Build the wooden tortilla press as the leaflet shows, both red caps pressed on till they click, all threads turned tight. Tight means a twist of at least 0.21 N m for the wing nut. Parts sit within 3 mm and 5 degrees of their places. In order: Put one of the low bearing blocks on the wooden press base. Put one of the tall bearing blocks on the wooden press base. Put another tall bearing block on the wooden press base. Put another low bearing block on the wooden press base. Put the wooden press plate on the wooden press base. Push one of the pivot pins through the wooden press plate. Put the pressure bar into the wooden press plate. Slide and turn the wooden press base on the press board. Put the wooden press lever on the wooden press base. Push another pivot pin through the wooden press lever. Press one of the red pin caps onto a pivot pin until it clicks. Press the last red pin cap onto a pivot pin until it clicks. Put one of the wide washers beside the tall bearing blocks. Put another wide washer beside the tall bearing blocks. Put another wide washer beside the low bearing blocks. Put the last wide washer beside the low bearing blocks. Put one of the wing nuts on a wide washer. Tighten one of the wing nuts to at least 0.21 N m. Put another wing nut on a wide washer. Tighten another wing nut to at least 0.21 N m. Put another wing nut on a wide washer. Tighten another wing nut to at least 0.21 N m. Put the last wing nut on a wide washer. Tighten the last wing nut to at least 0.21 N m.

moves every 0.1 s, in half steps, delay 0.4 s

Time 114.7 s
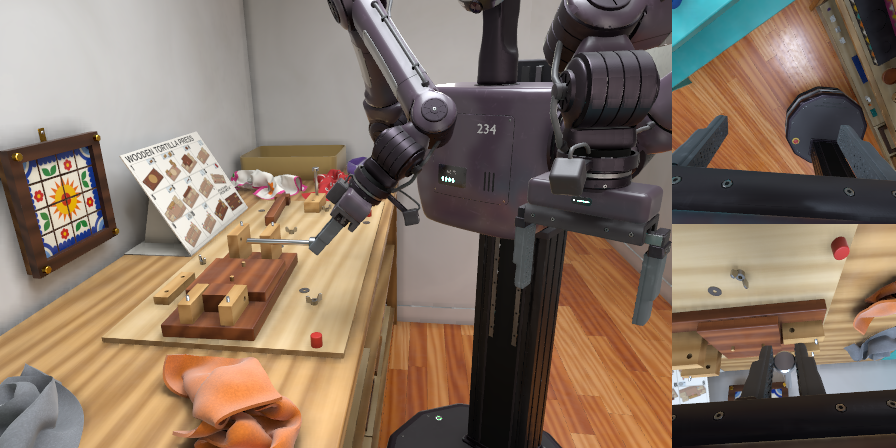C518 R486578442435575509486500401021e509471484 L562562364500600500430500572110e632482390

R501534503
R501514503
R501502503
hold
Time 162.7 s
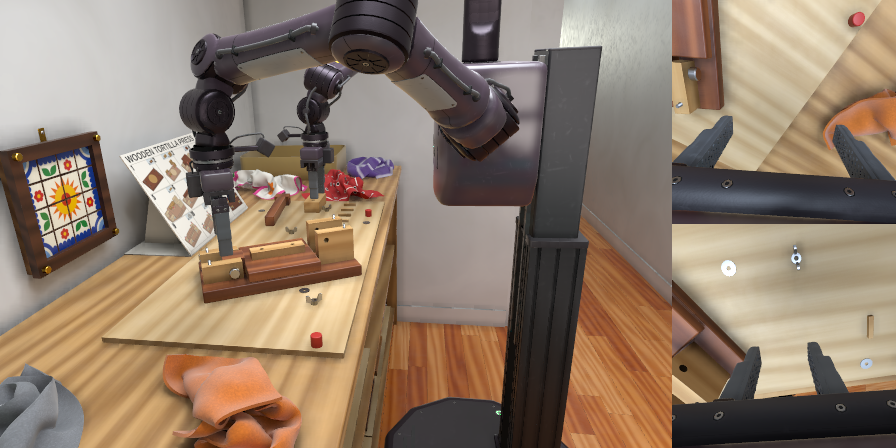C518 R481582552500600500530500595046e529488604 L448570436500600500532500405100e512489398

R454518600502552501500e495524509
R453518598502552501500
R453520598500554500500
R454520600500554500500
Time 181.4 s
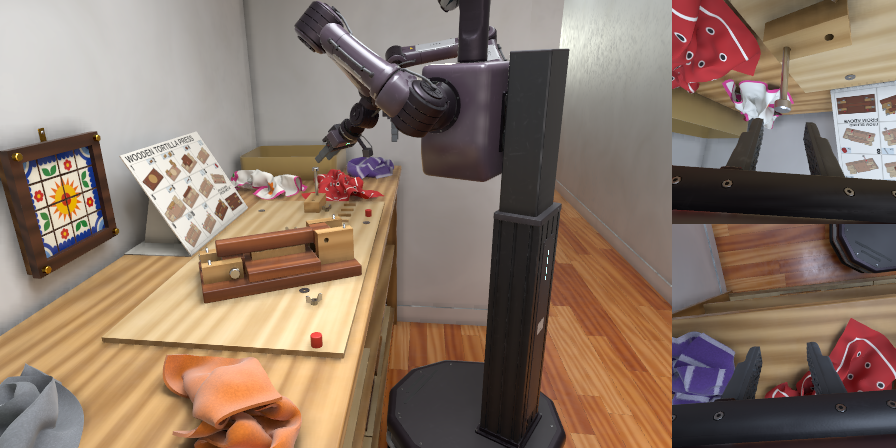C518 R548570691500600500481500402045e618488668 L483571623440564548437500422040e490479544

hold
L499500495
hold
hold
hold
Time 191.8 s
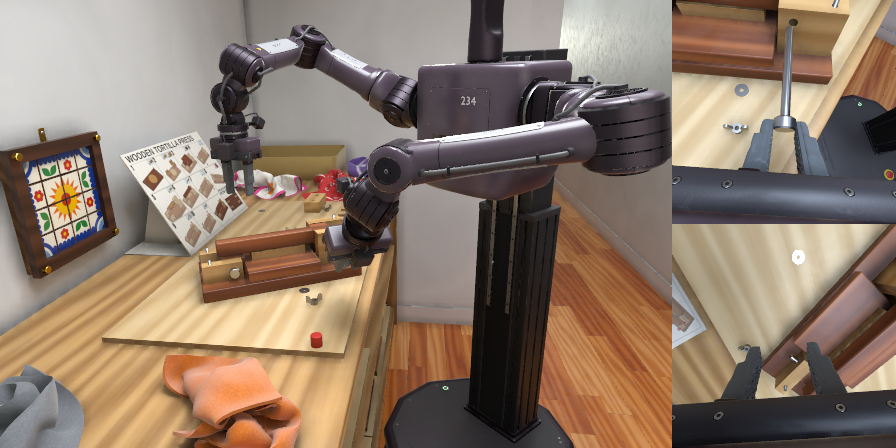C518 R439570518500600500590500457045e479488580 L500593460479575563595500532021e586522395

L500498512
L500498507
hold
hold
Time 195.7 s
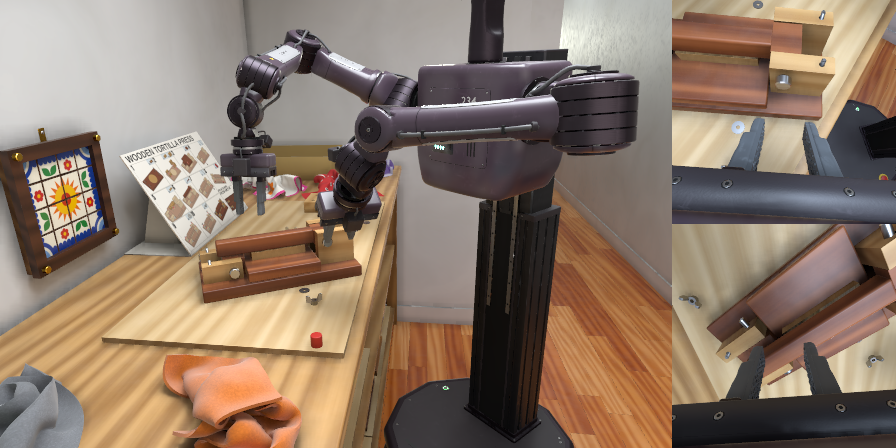C518 R449577495497599486598501481039e476491575 L497582471480579558595500532038e578517398

R551528396480466498500e489522436 L550486393477500491500e537468500
R550528397479468497500e490528434 L551486391477500491500e534474501
R551528400480468495500e493532432 L551486391477500491500e531464506
R551528400481466493500e496534426 L550486393477500491500e529450514
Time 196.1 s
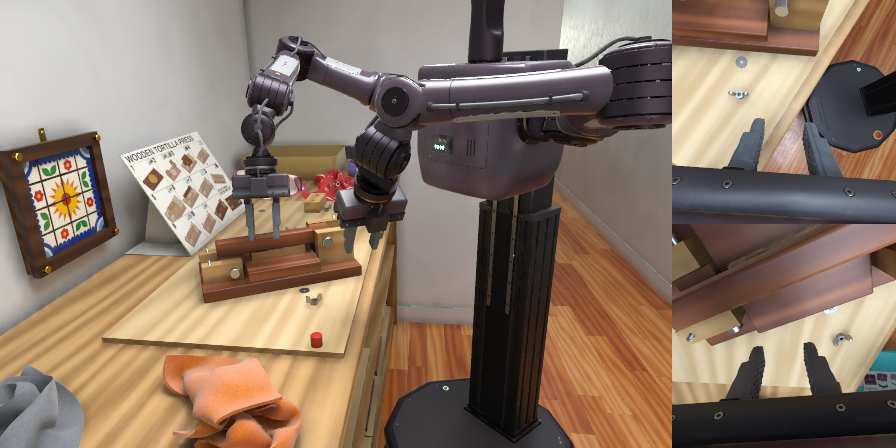C518 R460584472502596472600500506039e472495565 L508579447485589544595500532038e590509396

R552528401481466493500e501538422 L550484393477500491500e523452516
R551526403481468493500e507542421 L549484392474500492500e518466513
R547524411483470493500e511542425 L549484392474500492500e514466515
R540520426485474494500e516538433 L550484393477500491500e510468515
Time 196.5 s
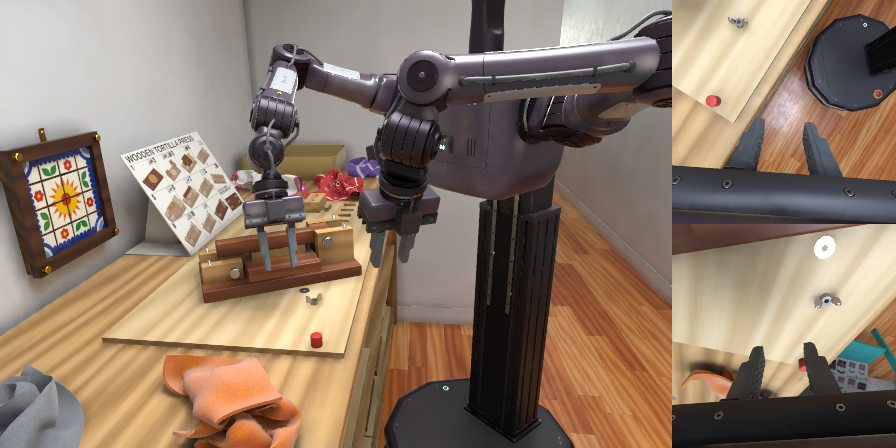C518 R471590449513591461595499531039e470500551 L519576423490595529595500532038e599502396

R527514449489482496500 L546484404479500492500e506476510
R516508472495490497500 L538486418481500493500
R506502490497496498500 L528488444485500494500
L516492468490500497500
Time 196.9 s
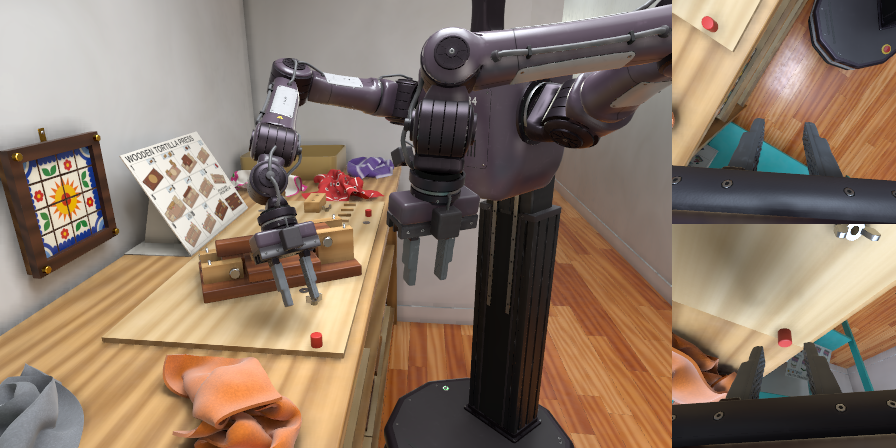C518 R482596429529585455585499553039e472508534 L529573400495599513595501532038e606494399

L508496486
hold
L502498501
hold
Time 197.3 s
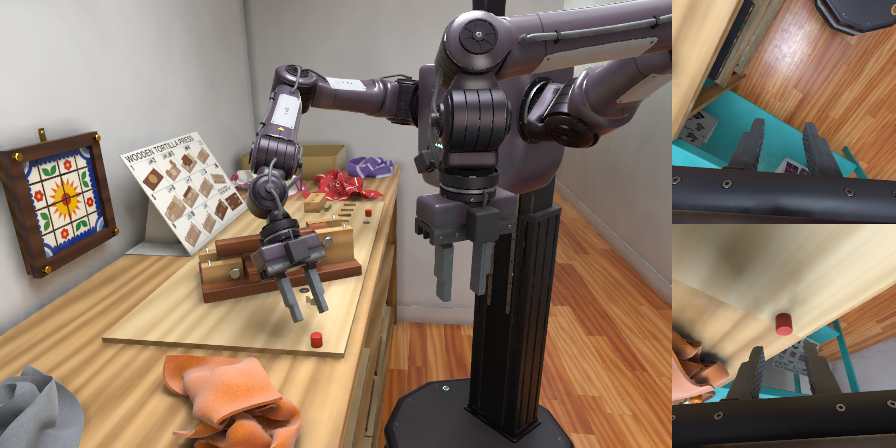C518 R485598423534582454581500559039e474512527 L536570384499600502595500532038e609490400

hold
hold
L499498506
R500498504 L496498507
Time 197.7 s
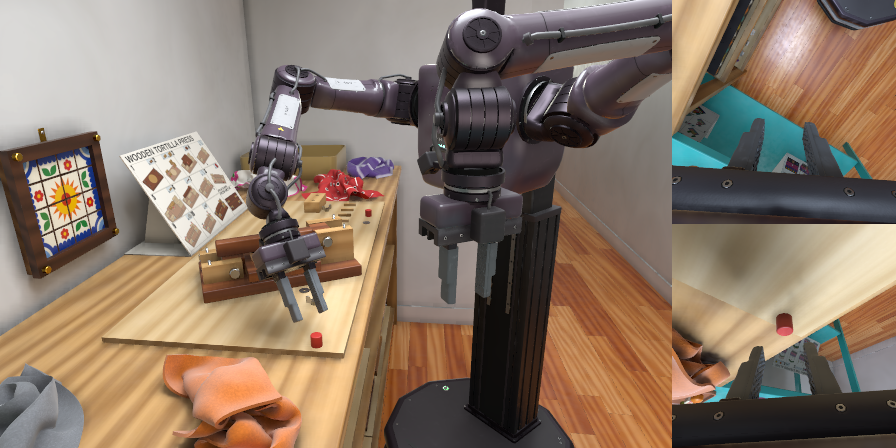C518 R485598423533582453581500558039e474512527 L537570382499600500595500532038e609490400

hold
hold
hold
R504520500 L502498504
R509542496
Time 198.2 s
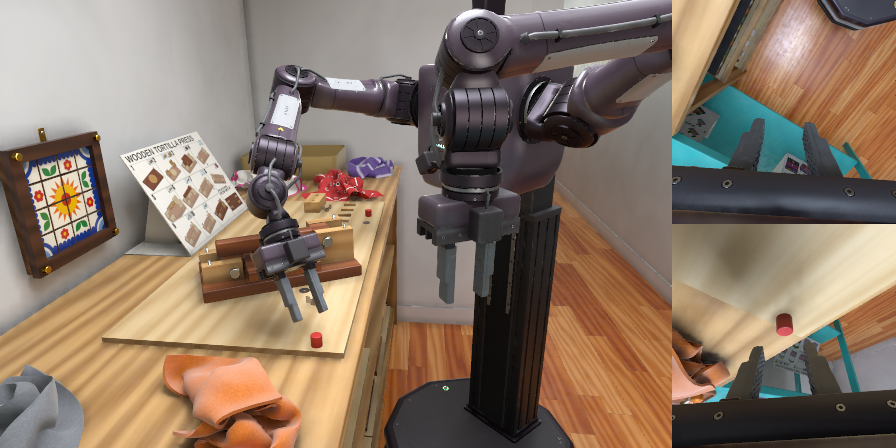C518 R485598423533582453581500558039e474512527 L536570383499600500595500532038e609490400

R514550492
R510544490
R507526495
R503506499
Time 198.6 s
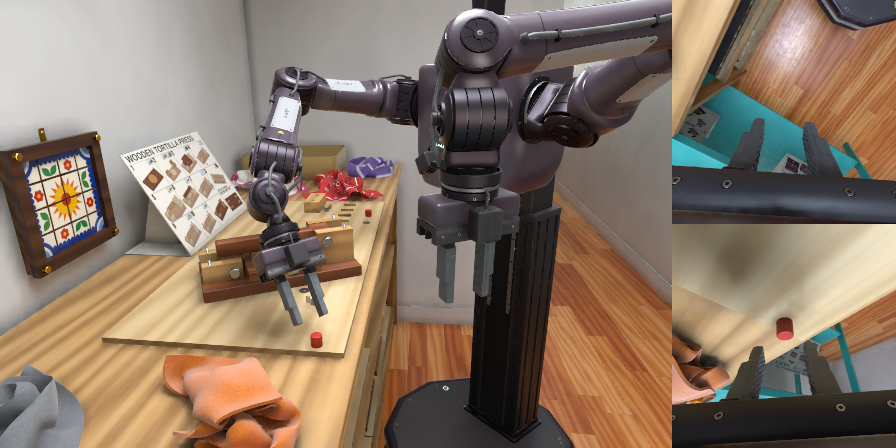C518 R485600423533582453581500558039e474513527 L536570383499600500595500532038e609490400

hold
R502498504500500500462
hold
hold
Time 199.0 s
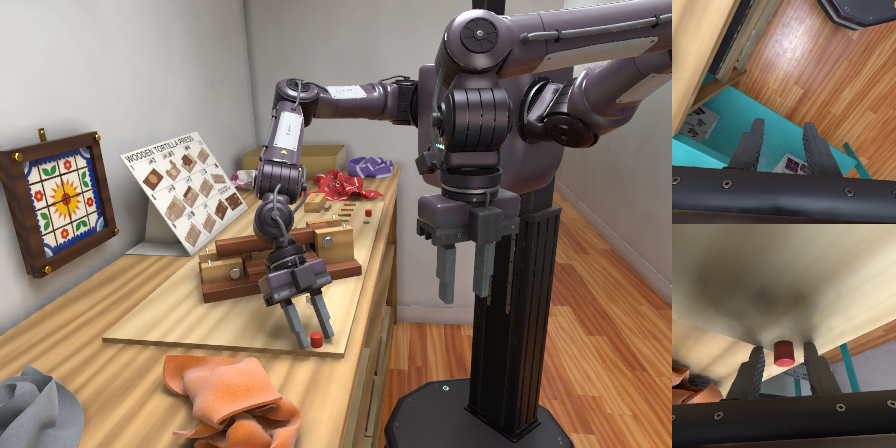C518 R487609420534582454581500558039e475519523 L536570383499600500595500532038e609490400

hold
hold
hold
hold
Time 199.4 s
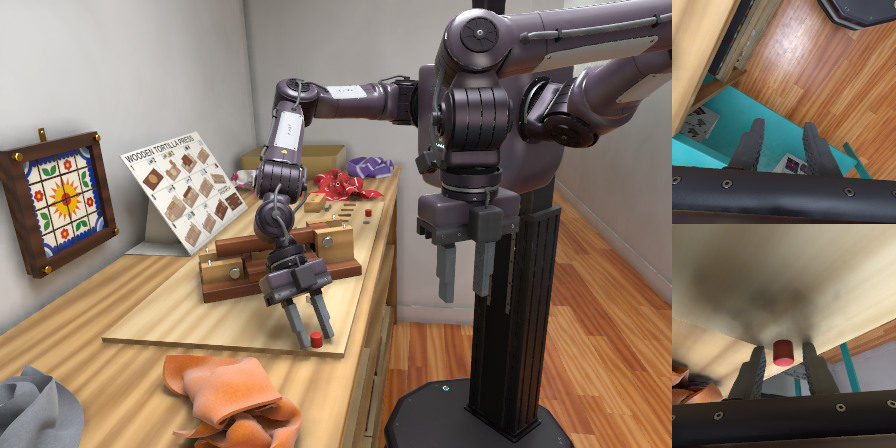C518 R487609420533582454581500558029e475519523 L536570383499600500595500532038e609490400

hold
R499482502
R499464502
R500442504
R501432505
R501442503
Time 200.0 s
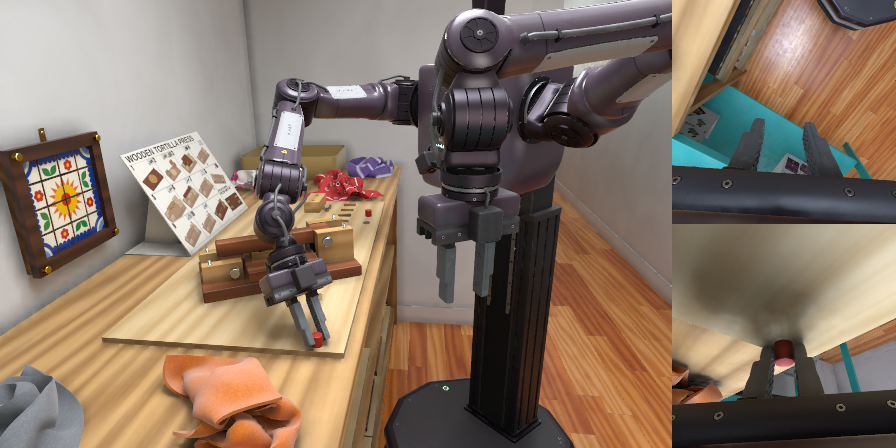C518 R487609420534582454581500558019e475519523 L536570383499600500595500532038e609490400

R501464503
R501482503
Re506492494
hold
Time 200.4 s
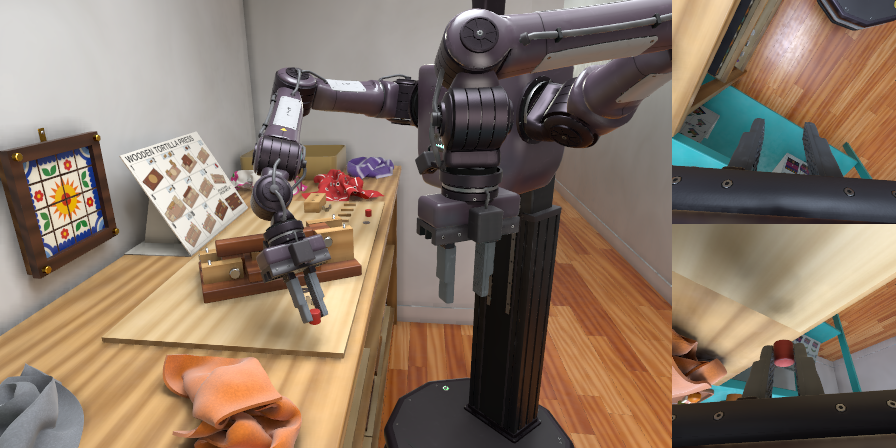C518 R487596420533582453581500558019e474513526 L536570383499600500595500532038e609490400

hold
B500500499
B502502490
B506506473
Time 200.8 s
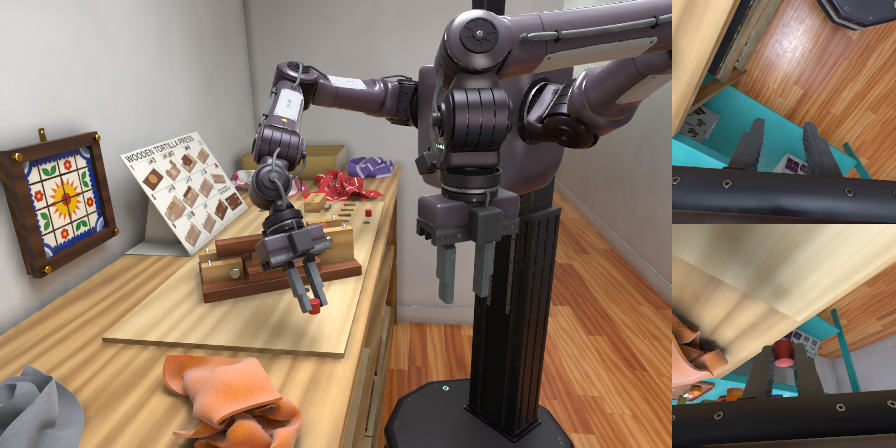C518 R487593420533582454581500558019e475510526 L536570383499600500595500532038e609491400

B509510456
B512512445
B513512441
B512511444
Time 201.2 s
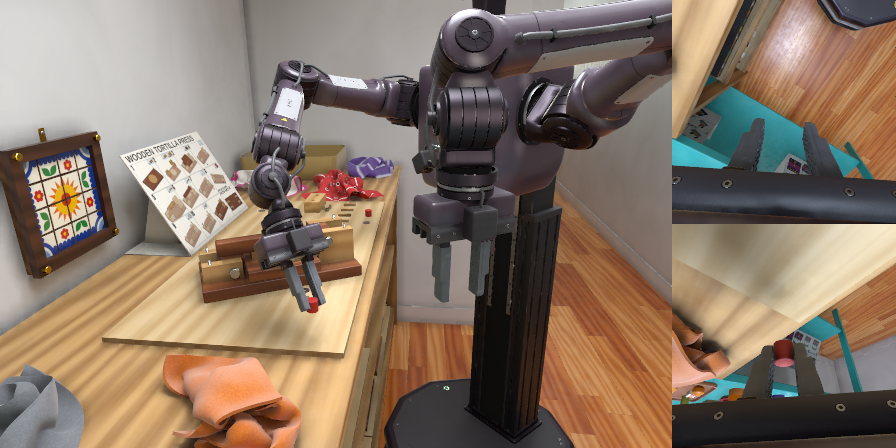C518 R485593422532582453582500557019e475510527 L534570383499600500595501530038e607491400

B509509454
B506506470
hold
hold
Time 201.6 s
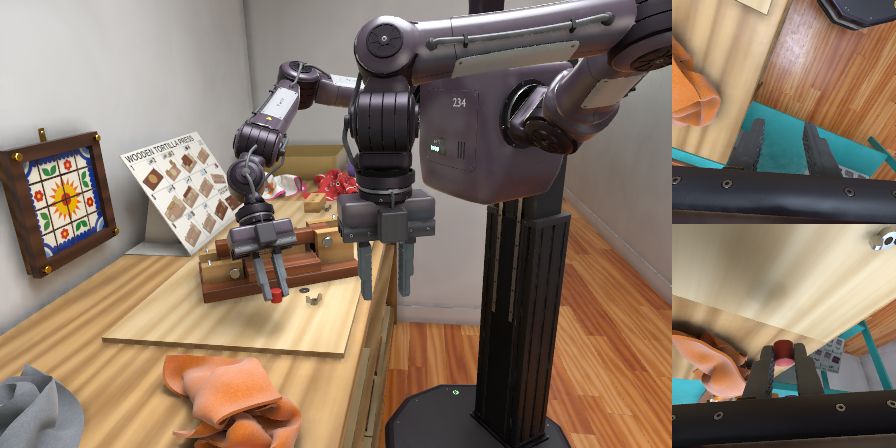C518 R468594433524582448591500542019e475510538 L509570387500600501599500514038e586491392

hold
hold
hold
hold
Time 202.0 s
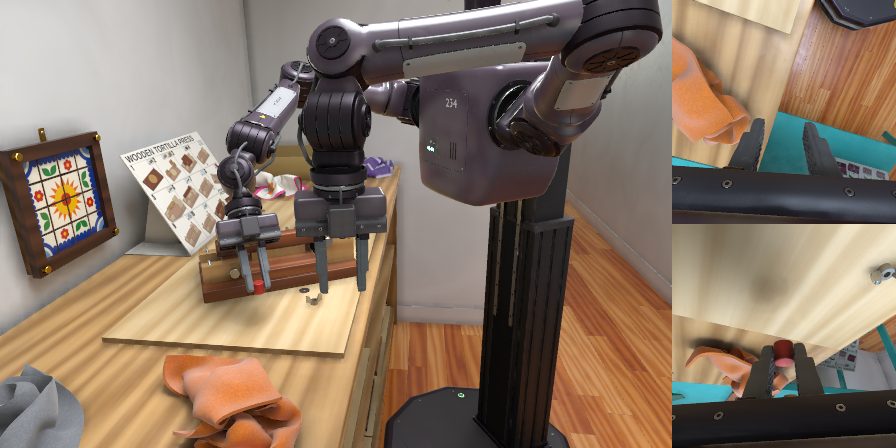C518 R461593439521582446593500536019e477510545 L499570390500600500600500506038e573491388

hold
hold
hold
hold
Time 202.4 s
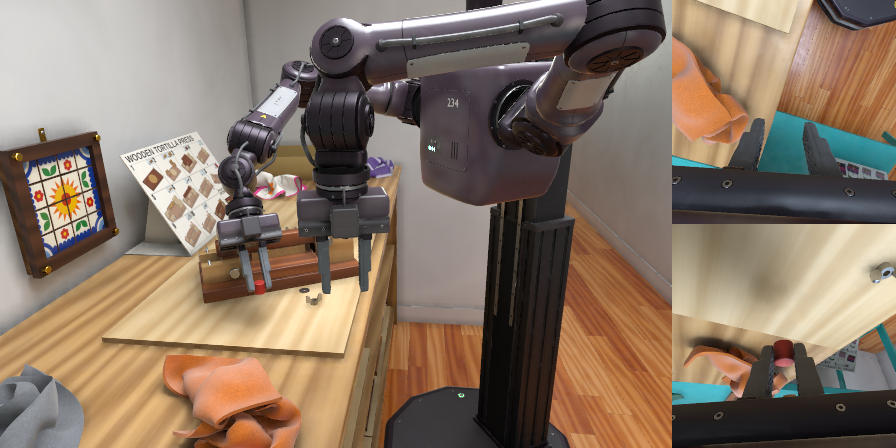C518 R461593439520582447593500536019e477510545 L499570390499600500600500507038e574491388

R498478508497490510500 L487508523506498501462
R495454513491476523500 L470518548513496501500
R490430522487464534500 L454528572518494501500
R485422533485454542500 L441534591524492502500
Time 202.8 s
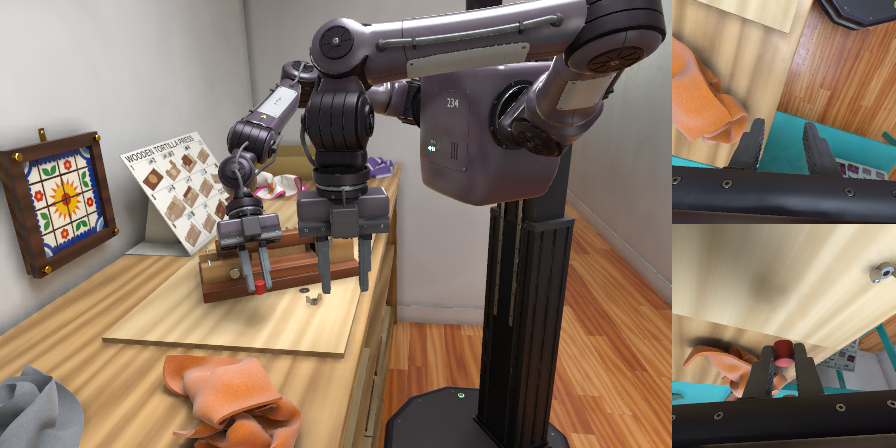C518 R461593439520582447593500536019e477510545 L499570390499600500600500507038e574491388

R479434544482450547500 L435538596526490503500
R476456553482448547500e514458552 L435538596528490504500e443530511
R471478562482448547500e508478558 L435538596528490504500e446532513
R469490570482448547500e501506570 L433536595527490506500
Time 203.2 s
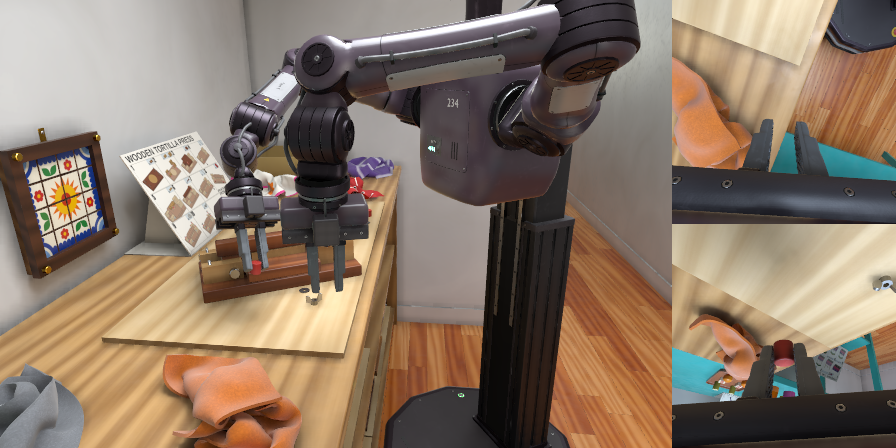C518 R459582442515582444582521553019e478503549 L491575402499599511599500510014e568493389

R468498572482450547500e498522575 L433536595528490507500
R468498572484450548500e500530572 L433536595528490507500
R470498573484448548500e503534571 L433536595527490509500
R471498571484448548500e508534567 L434536594527490509500
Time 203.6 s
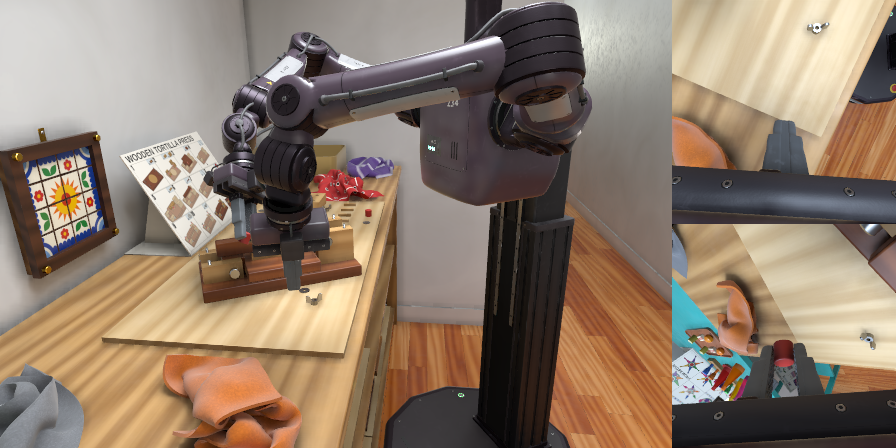C518 R454574454509578438542553573019e481494562 L477584422495595531598499517000e556499391

R471496571482448547500e510532559 L434536594527490509500
R471496571482448547500e511532553 L435536592526490508500
R469496570483448550500e512528546 L439532582523492509500
R472496569483448550500e511526537 L447526571520492509500
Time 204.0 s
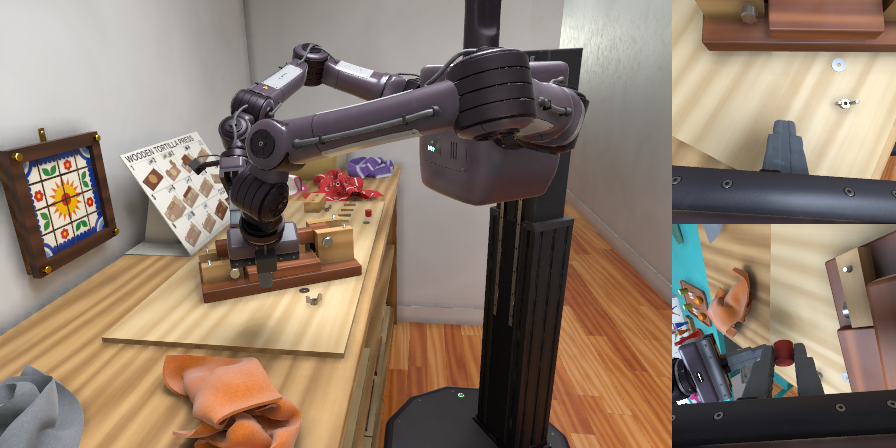C518 R446574470507572431491569572019e481499579 L462592443488586549597500524000e546510394

R473496570484448548500e511520529 L462518550515492506500
R473498570482448547500e507518520 L480510527509496505500
R474502568482450547500e503518511 L491502511
R475508564485450547500e496516502
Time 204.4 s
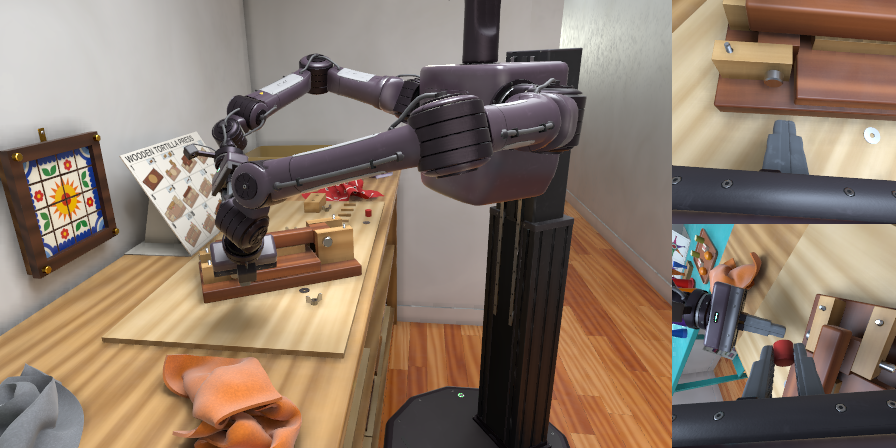C518 R439573485509566425441564549019e485506593 L448600462481575563595499530000e536522401

R480528555486454545500e490518490
R483550546486458540500e484524484
R488576537487462534500
R491590527488466532500 L503500499
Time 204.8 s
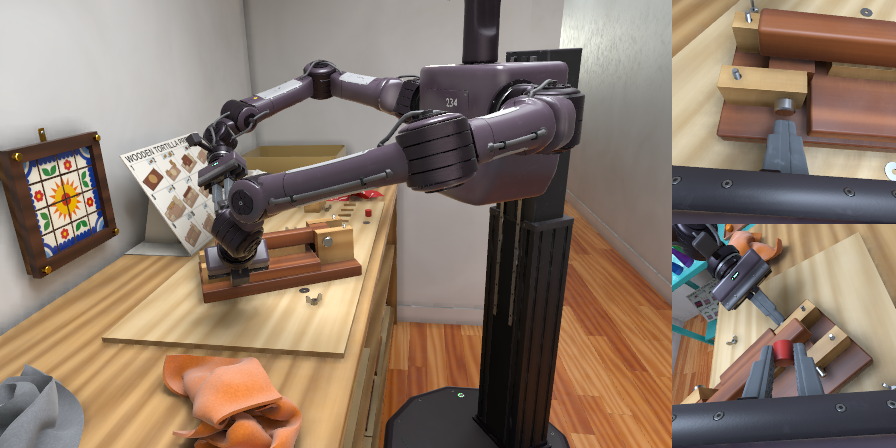C518 R433574501516560422410541512019e488510599 L443602468477571567595500532000e532528404

R498586511491472527500
R506572494493480519500
R512546479496490511500
R513522473
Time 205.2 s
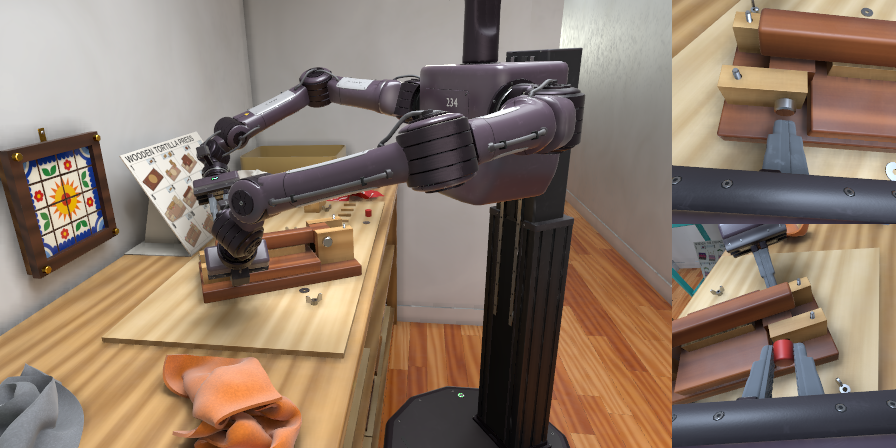C518 R429587511524557422403513480019e485514597 L443602468477571566595500532000e532528404

R509504480
hold
hold
R503498499
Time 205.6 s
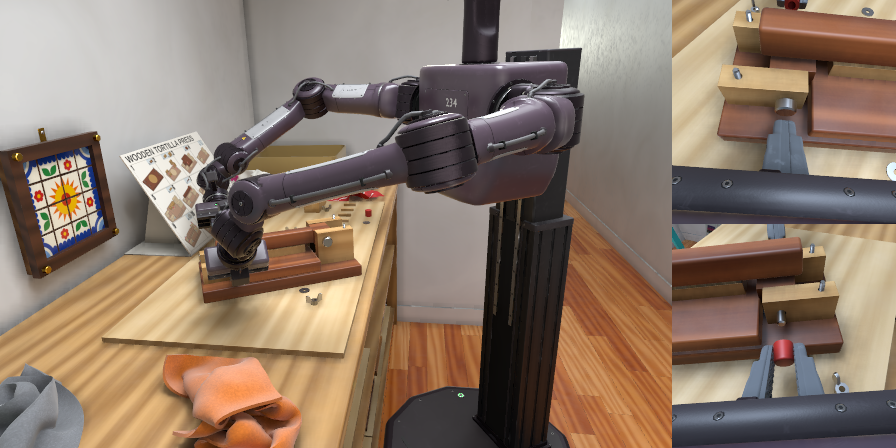C518 R429601509527557422406500467019e481521591 L443602468477571566595500532000e532528404

hold
hold
R504496498 L505498496
R505496496 L506498494
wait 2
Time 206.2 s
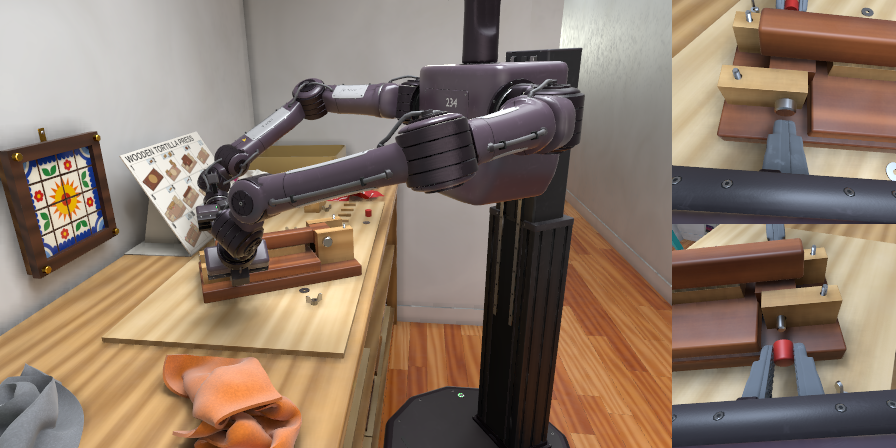C518 R430601507527557422405500467019e481522591 L443602468477571566595500532000e532528404

R504498498
R507498492498500499500 L502498504
R509498484494500499500 L500498507
R510496483494500499500 L499498509
R508498486 L499498509
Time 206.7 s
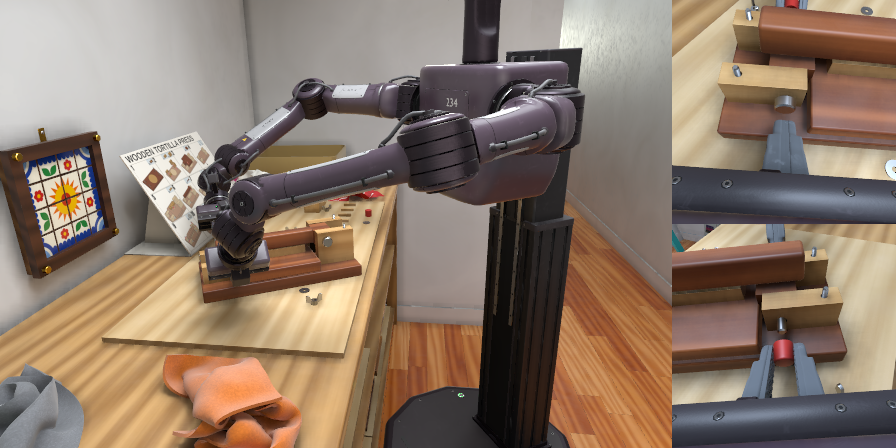C518 R430601507527557422405500467019e481522591 L444602468477571566595500532000e533528404

R508498486
R508498486
R509498484
R509498484
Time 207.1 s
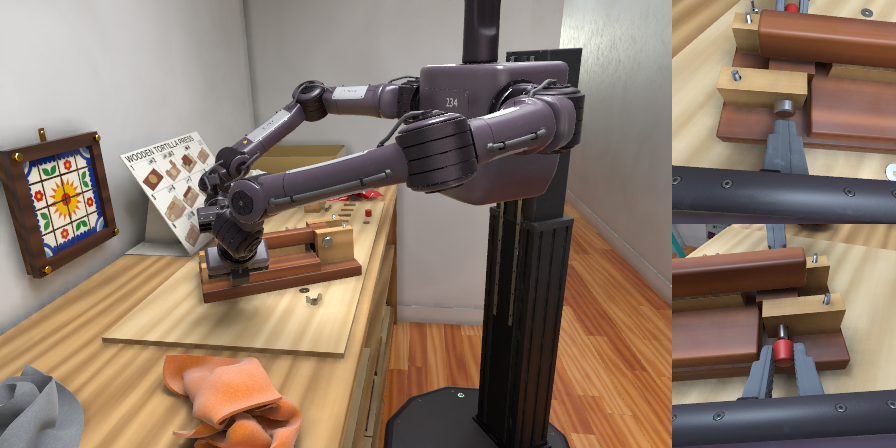C518 R431601504527554421405500467019e481523591 L443602469477571566595500532000e532528404

hold
hold
R503496499
hold
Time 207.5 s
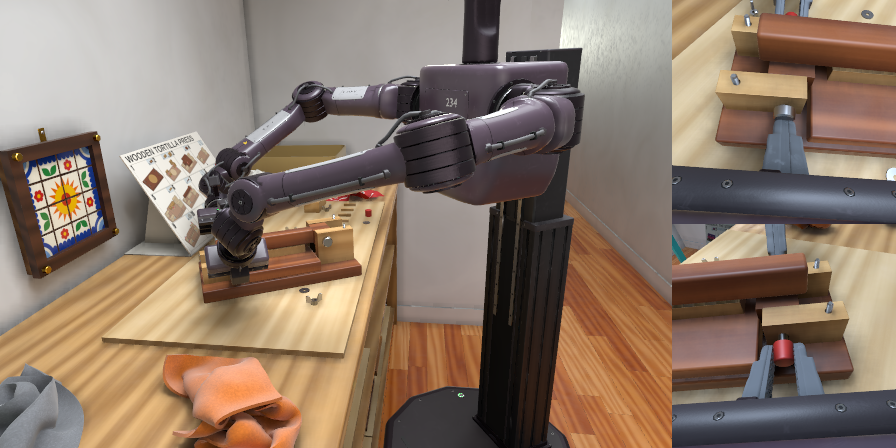C518 R432601501527554420405500467019e481523590 L443602470477571566595500532000e532528405

hold
R503498499
hold
R505498496
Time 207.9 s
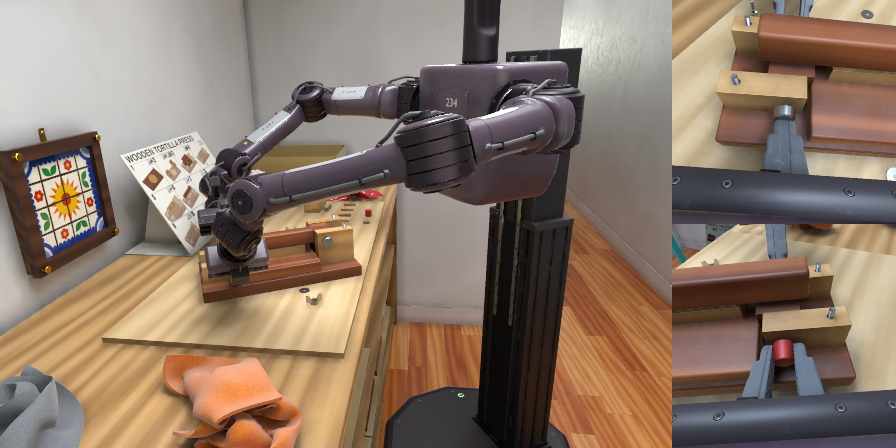C518 R433601500527554420405500467019e480523590 L443602470477571566595500532000e532528405

R505498491 L503498502
R506498490 L501498505
R506496490 L499498509
R508496486 L499496513
R510496483 L499496518
R511496481 L500496521
R512496479 L499496522
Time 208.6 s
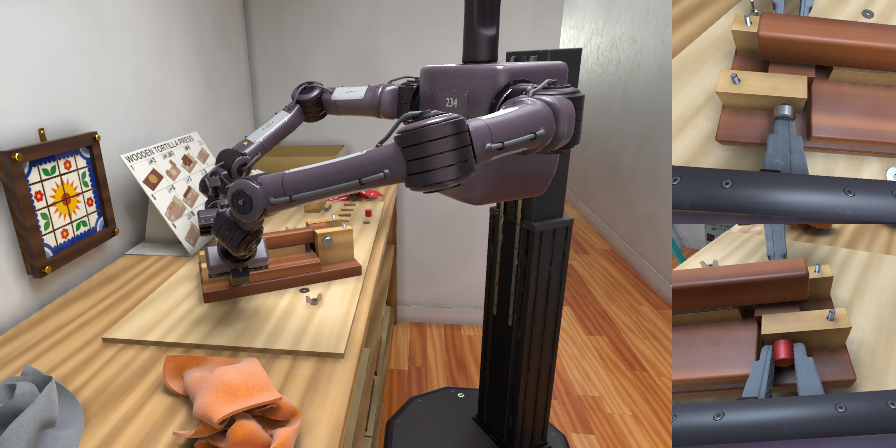C518 R433601499527554421405500468019e480523589 L443602470477571566594500533000e532528405

hold
R510496483 L502494520
R508496486 L504494514
R507496492 L505496507
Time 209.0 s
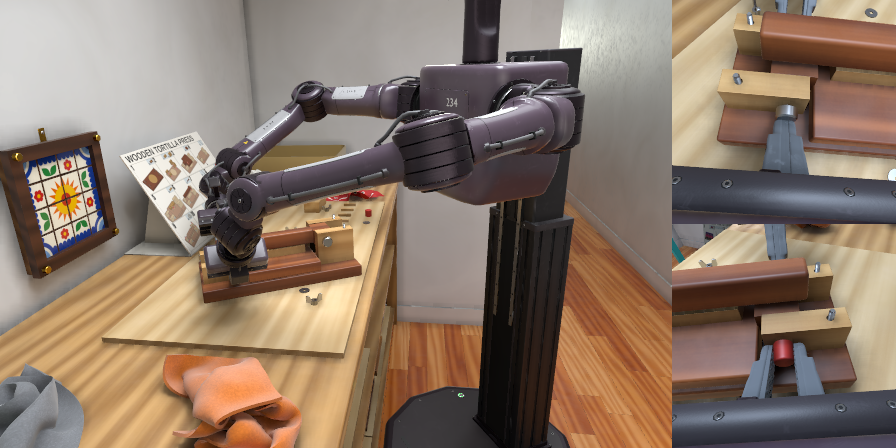C518 R433601499527555421405500468019e480523589 L443602470477572565594500534000e531528405

R504496498 L505496503
R503496502 L505498499
R502496504 L506498494
R501496505 L508498491
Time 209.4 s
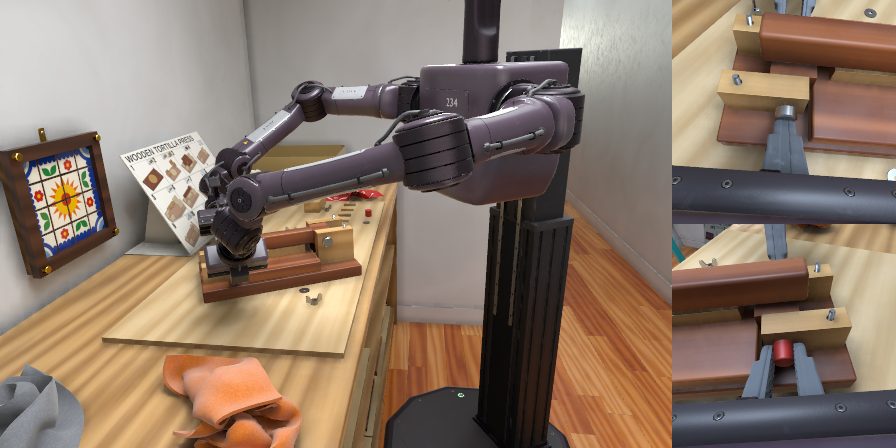C518 R433601499527555421405500468019e480523589 L443602470477572565594500533000e531528405

R501496505 L508498491
L505498491
hold
hold
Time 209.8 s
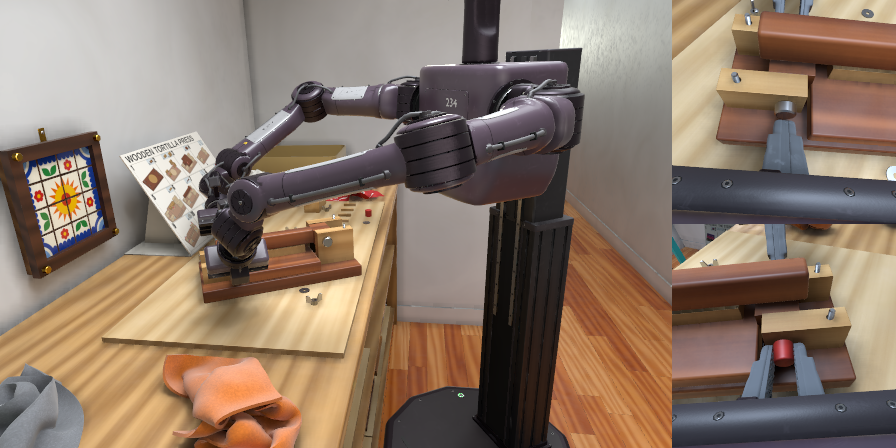C518 R433601500527554421405500468019e480523590 L443602469477571566595500532000e532528405

hold
hold
hold
L503498502
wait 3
R503498502500500500510
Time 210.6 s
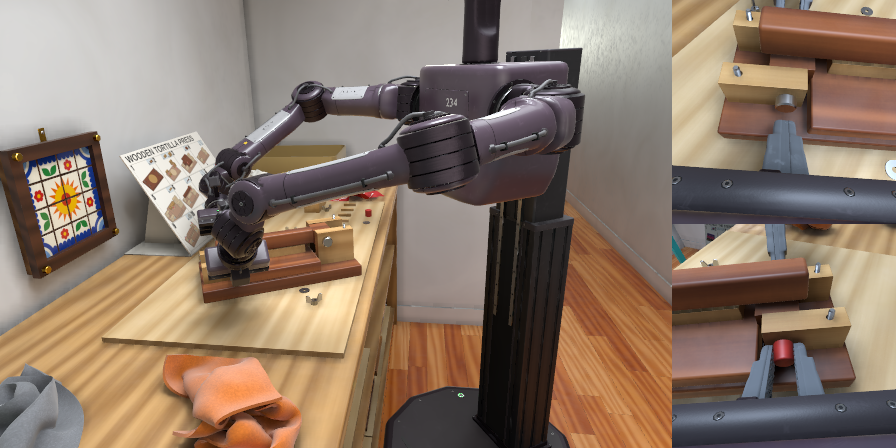C518 R433601500527554421405500468019e480523590 L444602468477571566595500532000e533528404

R504498498500500500508
hold
R502496497
L503498499
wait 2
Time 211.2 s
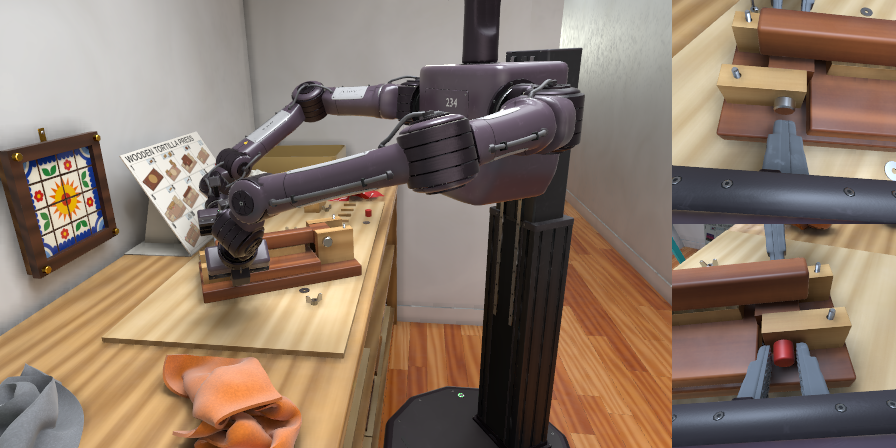C518 R433601500527554421405500468029e480523590 L444602468477571566595500532000e533528404

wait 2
R503496499 L503494499
R503486499e496492491 L503484499e494488506
R503470499e496476491 L503470499e494472506
R503456499e498464492 L503458499e494460506
R504448500e499460495 L504450500e495458504
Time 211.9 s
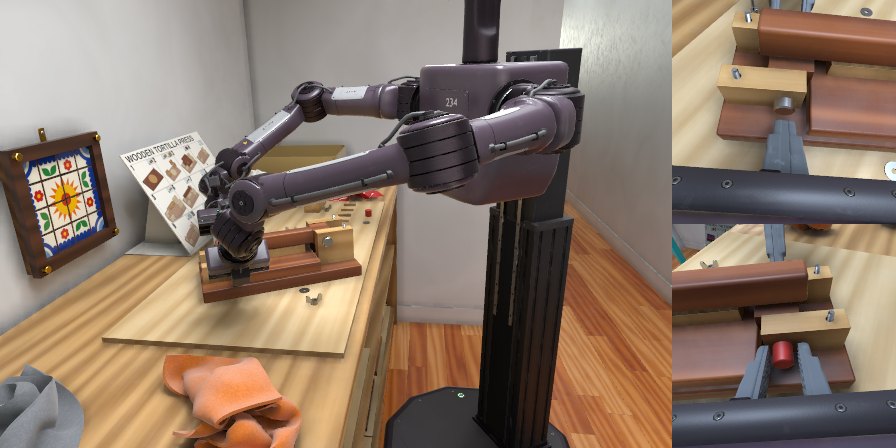C518 R433601499527554421405500468027e480523589 L444602468477571566595500532000e533528404

R502446501e499458495 L503448499e495458504
R503458499e496466491 L503458499e494464506
R504464498e496468491 L503462499e493464508
R504458498e496464491 L503458499e494462506
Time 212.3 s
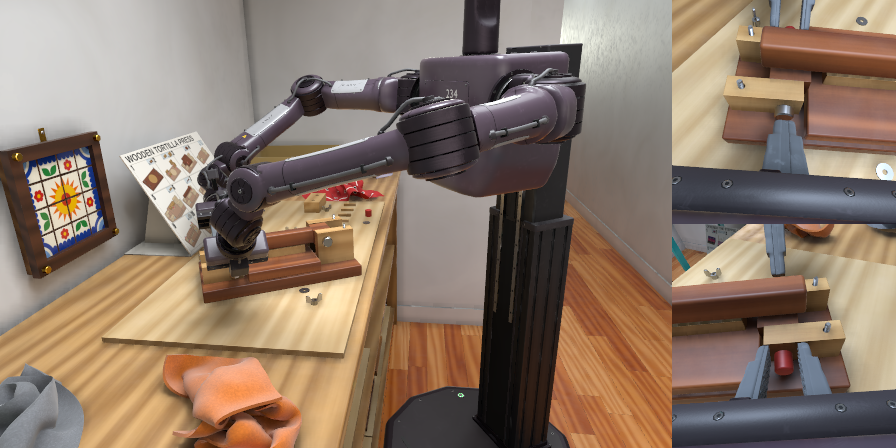C518 R433595499527554421405500467027e480518589 L444596468477571566595500532000e533522404

R503454499e496460491 L504454498e494460506
R504452500e496460491 L505454499e494458506
R504454500e496460491 L504456500e494458506
R503458499e496462491 L503458499e493458508
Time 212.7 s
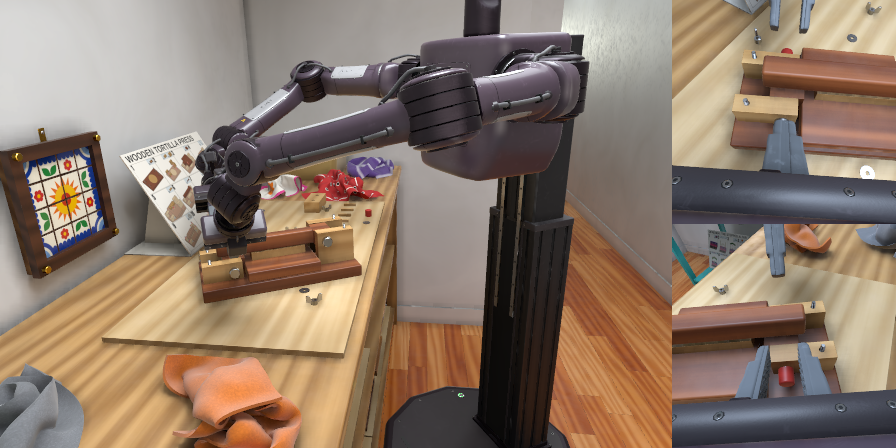C518 R432585499527554421405500468027e480509590 L444586468477571566595500532000e533513404

R503464499e495466488 L503464499e493462508
R503474499e495476488 L503474499e493472508
hold
hold
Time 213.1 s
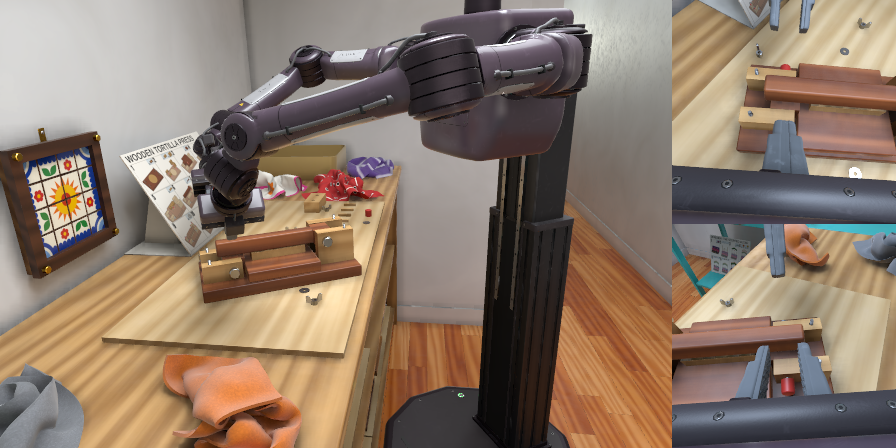C518 R433576499527554421405500467027e481499590 L444577468477571566595500532000e533503404

hold
hold
hold
B499499500
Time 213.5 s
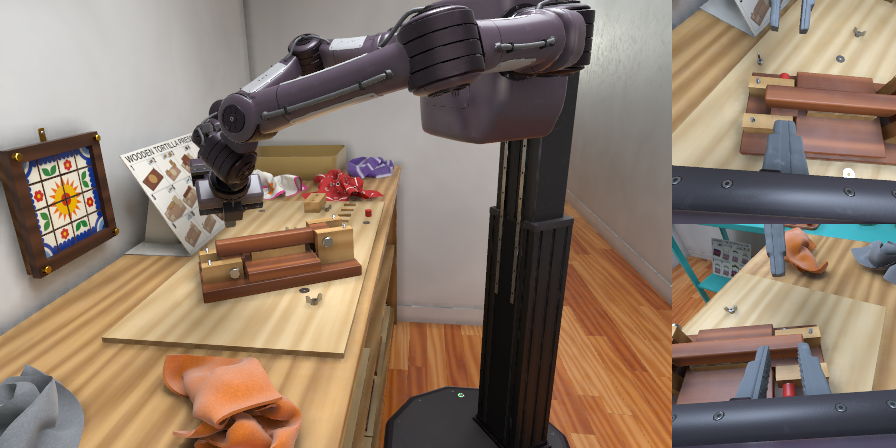C518 R433570499527554421405500468027e480493589 L444571468477571566595500532000e533497404

B495492500
B488479500
B480466500
B475457500
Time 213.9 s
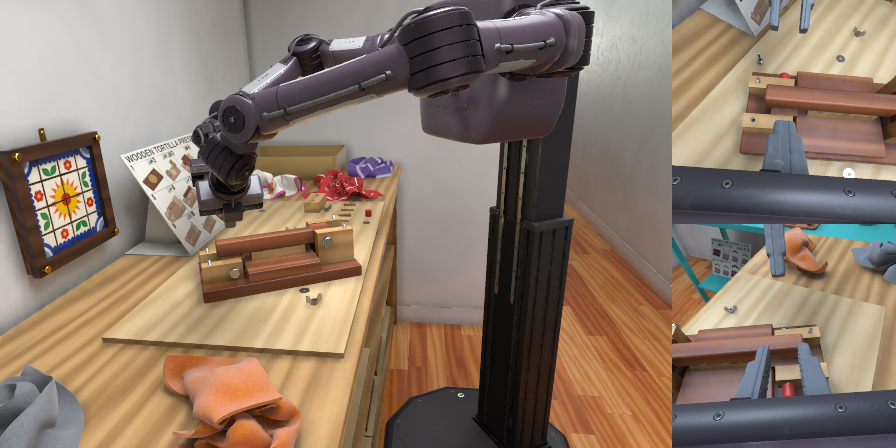C518 R432570499527554421405500468027e480493589 L444571468477571566595500532000e533497404

B472453499
B473453499
L501500494 B476459500
B482469500
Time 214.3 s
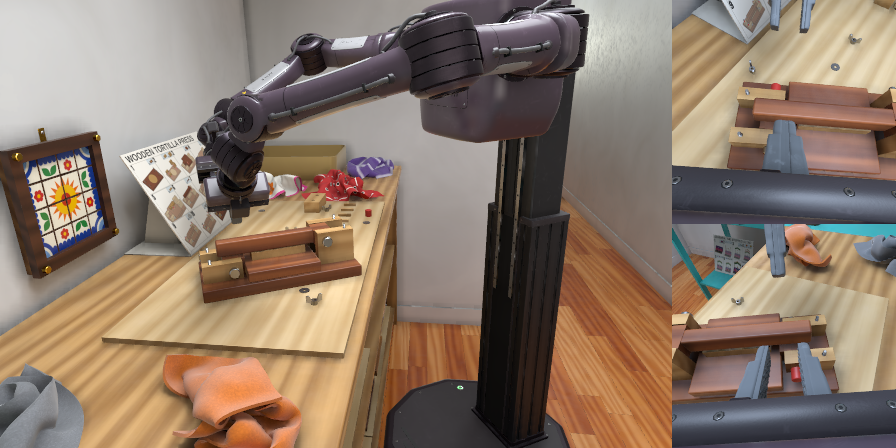C518 R435570510527555421405500467027e482493599 L446572479477571567595500533000e535497413

B489482500
hold
hold
hold
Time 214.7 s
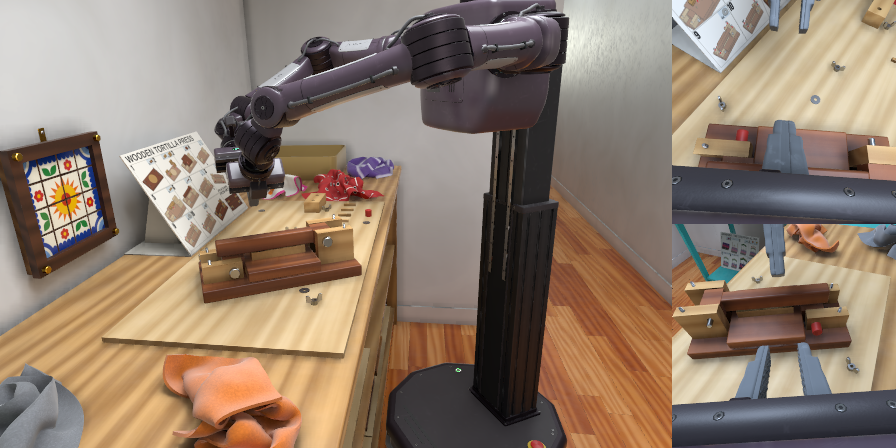C518 R438570535527554420405500468027e486493622 L450571504477571566595500532000e538497436

hold
hold
hold
hold
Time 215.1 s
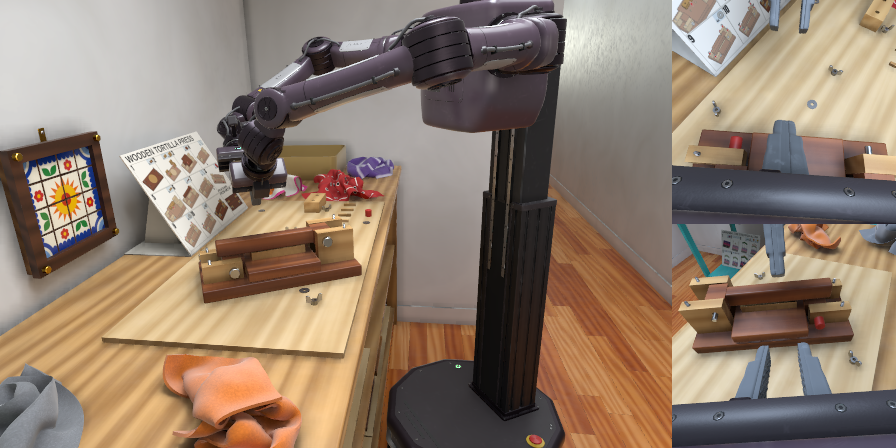C518 R439570536527555421405500468027e487493626 L450571505477571567595500532000e539497441

hold
hold
R521506512512508495511
R542516531525520489500
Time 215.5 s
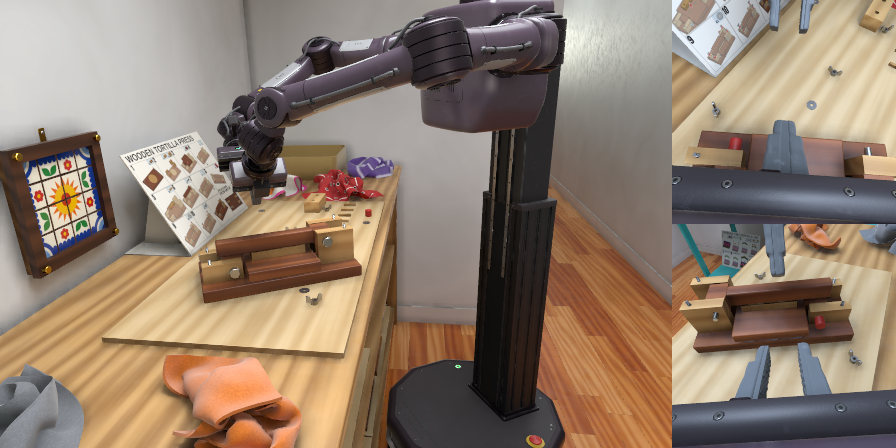C518 R439570537527554420405500468027e487493627 L450571506477571566595500532000e539497441

R566526550539530481500e526482547
R583532560551536476500e530494552
R589536565556540475500
R591536566556540475500
